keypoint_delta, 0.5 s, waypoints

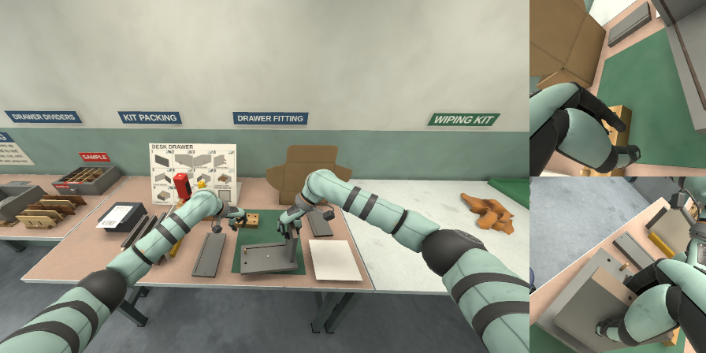R 82 493 351, 11 98 -13, -99 11 -5, 9, tips 12 25 105, 18 46 104, 4 47 103. L -100 557 435, 0 100 -1, -81 0 -58, 10, tips 13 -23 104, 12 -56 106, 6 -36 62. Base. Camera 631, 0 59 81, 100 0 0

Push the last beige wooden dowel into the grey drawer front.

R500501500492501499510499500t501516495i499493497m500496498 L469509593499501495501501507t500500500i500500500m500499500 B500499500
